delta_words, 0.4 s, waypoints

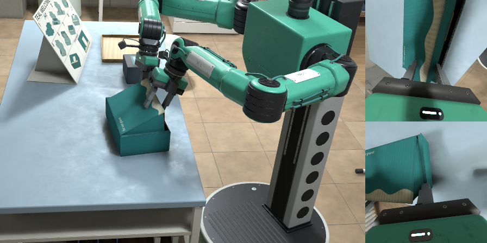R -71 896 1610, -9 95 -29, -35 24 91, 0. L -22 866 1446, -40 91 -13, 86 42 28, 48. Camera 993, 4 54 84, 100 -8 0

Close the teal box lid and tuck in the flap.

R right 0 L right 10 down 19 away 3 tipaway 1 tipright 1 open 34
